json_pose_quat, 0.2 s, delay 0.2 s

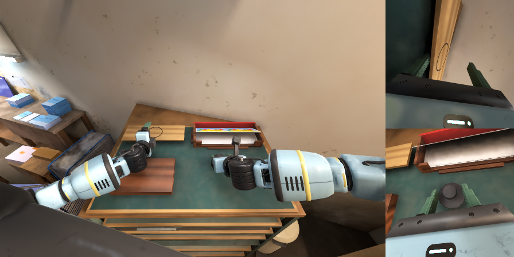R 539 8 918, 71 30 -64, 39 -92 0, 56. L 590 358 925, 92 26 -28, 27 8 96, 90. Base. Head 15 41. Camera 131 22 1422, 73 19 -66, 26 -97 0
{"right": {"position": [0.539, 0.008, 0.918], "rotation": [0.086, -0.886, -0.181, -0.417], "gripper": 0.056}, "left": {"position": [0.590, 0.358, 0.925], "rotation": [0.363, 0.483, 0.637, 0.478], "gripper": 0.090}, "base": [0.000, 0.000, 0.000], "head": [0.259, 0.720]}

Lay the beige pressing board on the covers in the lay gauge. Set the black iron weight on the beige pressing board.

{"right": {"position": [0.543, 0.009, 0.915], "rotation": [0.086, -0.887, -0.181, -0.416]}, "left": {"position": [0.594, 0.359, 0.924], "rotation": [0.365, 0.482, 0.636, 0.479]}}
